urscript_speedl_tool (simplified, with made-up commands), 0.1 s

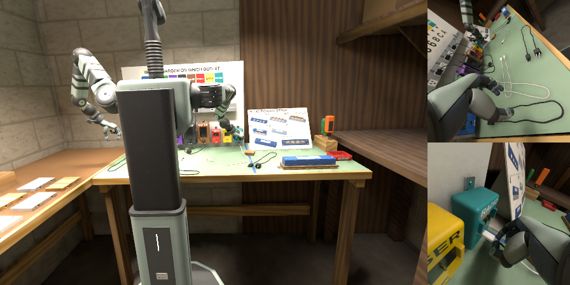R 160 389 1483, 2 88 48, 100 0 -4, 0, tips 14 31 90, 15 46 92, 6 37 54, -9 34 49. L -599 271 1220, 0 100 0, -93 0 -37, 38, tips 13 -14 104, 20 -65 105, 6 -65 105, -8 -34 55. Base. Camera 447, -1 25 97, 100 5 0

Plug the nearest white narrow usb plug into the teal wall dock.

right: speedl(in_tool([0.000, 0.000, 0.000, 0.00, 0.00, 0.00]), a=5)
right: rq_move(255)
right: set_thumb([0.000, 0.000, 0.000])
right: set_index([0.000, 0.000, 0.000])
right: set_middle([0.000, 0.000, 0.000])
right: set_ring([0.000, 0.000, 0.000])
left: speedl(in_tool([0.000, 0.000, 0.000, 0.00, 0.00, 0.00]), a=5)
left: rq_move(133)
left: set_thumb([0.000, 0.000, 0.000])
left: set_index([0.000, 0.000, 0.000])
left: set_middle([0.000, 0.000, 0.000])
left: set_ring([0.000, 0.000, 0.000])
set_base([0.000, 0.000, 0.00])
